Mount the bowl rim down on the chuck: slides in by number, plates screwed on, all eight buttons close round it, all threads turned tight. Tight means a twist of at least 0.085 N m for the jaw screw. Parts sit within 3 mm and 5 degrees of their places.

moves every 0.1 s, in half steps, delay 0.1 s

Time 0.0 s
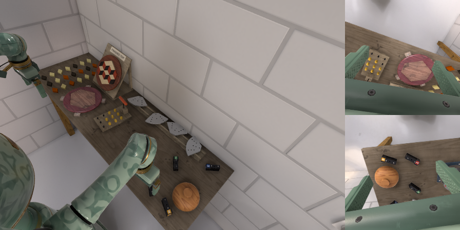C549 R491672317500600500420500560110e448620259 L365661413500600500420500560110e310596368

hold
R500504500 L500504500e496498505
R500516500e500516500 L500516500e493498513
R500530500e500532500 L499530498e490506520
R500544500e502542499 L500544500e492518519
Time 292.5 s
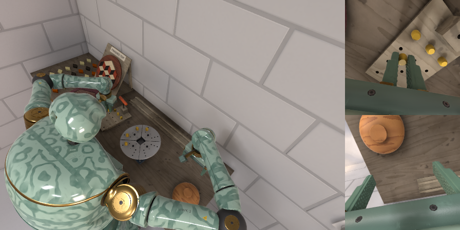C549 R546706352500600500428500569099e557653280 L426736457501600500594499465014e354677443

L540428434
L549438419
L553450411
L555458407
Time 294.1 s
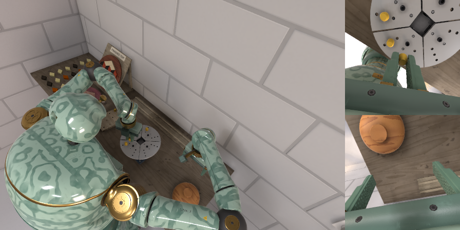C549 R546706352500600500428500569099e557653280 L471707381499600500593501464014e423649438

L520550467
L507542487
L502528496
L500514500
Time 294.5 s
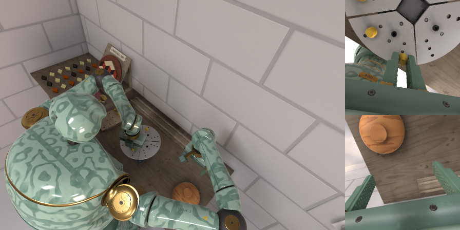C549 R546706352500600500428500569099e557653280 L475716375500600500593500464014e433655433

L500504500
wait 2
L499500498
L499506498
L499510498
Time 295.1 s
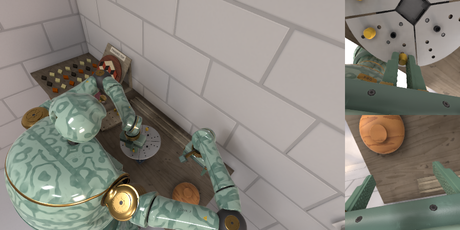C549 R546706352500600500428500569099e557653280 L475717375500600499593500464014e433656433

L500510500
L500510500
L499510498
L499510498
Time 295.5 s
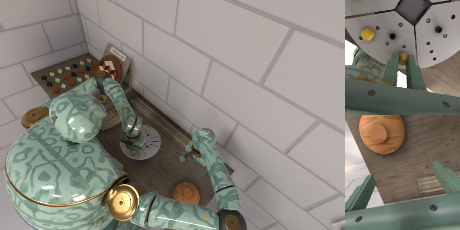C549 R546706352500600500428500569099e557653280 L475720375500600499593500464014e433658434

L500512500
L500514500
L498514501
L498516501
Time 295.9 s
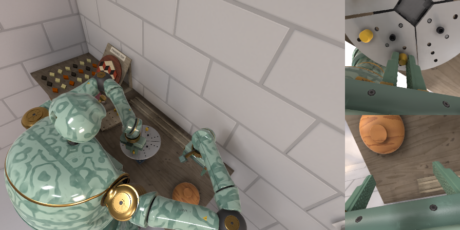C549 R546706352500600500428500569099e557653280 L475721375500600499593500464014e433659434

L500516500
L500500500
hold
hold
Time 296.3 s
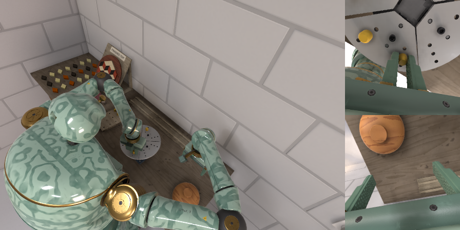C549 R546706352500600500428500569099e557653280 L475722375500600500593500464015e434660433

hold
hold
hold
L498500501500500500514
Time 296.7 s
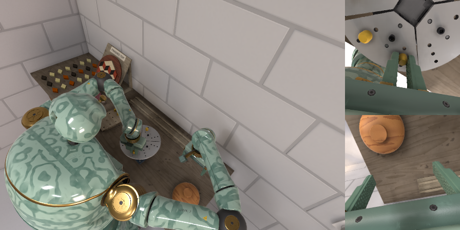C549 R546706352500600500428500569099e557653280 L475722375500600499593500464015e433660434

hold
hold
L499498498
L499488498
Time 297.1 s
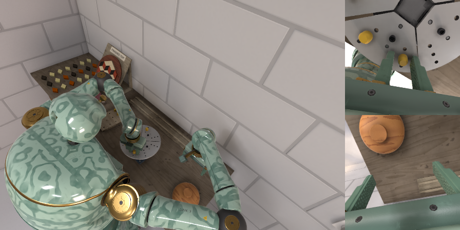C549 R546706352500600500428500569099e557653280 L475722375500600499593500464029e433660434

L499472498
L496452508500502500500
L488434524500504500500
L475438550500510500500
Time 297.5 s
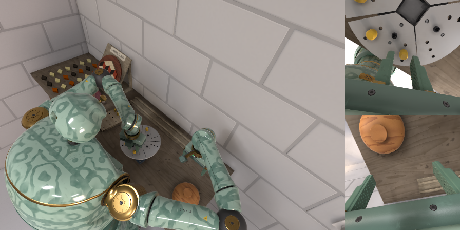C549 R546706352500600500428500569099e557653280 L475714376500600499593500463029e432655434

L461460578501516502500
L450482596501522502500
L447500604500524500500
L445514606500522500500e393548545
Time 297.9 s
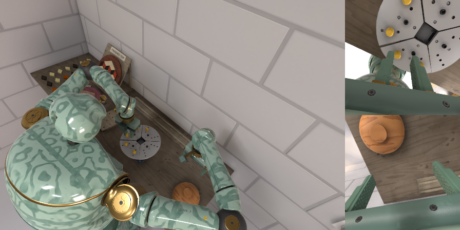C549 R546706352500600500428500569099e557653280 L466706393501600500587499452029e417651442

L447522604501522502500e399552533
L447526604501522502500
L447528604501522502500
L447532602501522502500
